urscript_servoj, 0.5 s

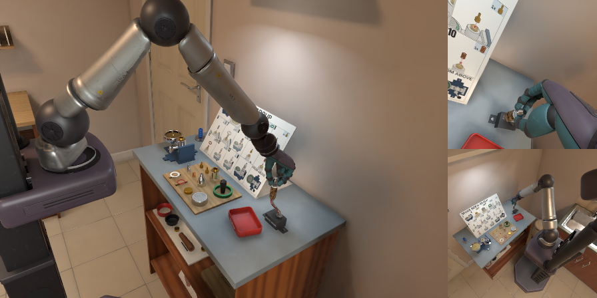R joints 37 47 15 94 -30 9 16, 591 -229 154, -6 1 -100, 95 -29 -6, 11, tips 14 34 124, 24 59 125, 6 60 125, -10 43 56, -22 42 51. Torso joints 833. Base. Camera -29 -757 713, 53 69 -49, 81 -58 6
servoj([0.6433, 0.8122, 0.2588, 1.6329, -0.5274, 0.1544, 0.2744])
rq_move(227)
set_thumb([0.014, 0.034, 0.124])
set_index([0.024, 0.059, 0.125])
set_middle([0.006, 0.060, 0.125])
set_ring([-0.010, 0.043, 0.056])
set_little([-0.022, 0.042, 0.051])
set_torso([0.833])
set_base([0.000, 0.000, 0.0000])

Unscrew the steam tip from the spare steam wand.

servoj([1.1412, 1.2533, 1.0593, 1.3026, -0.5561, 0.8121, -1.0463])
rq_move(255)
set_thumb([0.015, 0.045, 0.121])
set_index([0.022, 0.054, 0.123])
set_middle([0.006, 0.054, 0.122])
set_ring([-0.011, 0.043, 0.055])
set_base([0.000, 0.000, -0.0001])
